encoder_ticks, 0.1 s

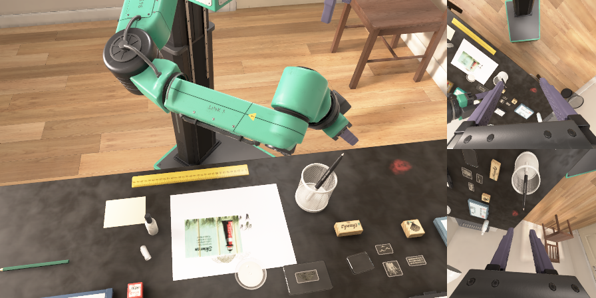R joints 43 62 -42 81 -76 70 117, 514 -202 248, 25 60 -76, -92 39 0, 34. L joints 113 10 -81 96 114 -100 90, 386 -64 411, 0 0 -100, 0 100 0, 80. Torso joints 805. Camera 597 -697 763, -38 48 -79, 79 61 -1
2542,2749,1568,2974,1188,2848,3383,34,3333,2165,1131,3141,3348,907,3071,80,805

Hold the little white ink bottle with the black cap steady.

2517,2780,1575,3002,1188,2827,3368,50,3334,2165,1132,3141,3349,907,3072,80,805
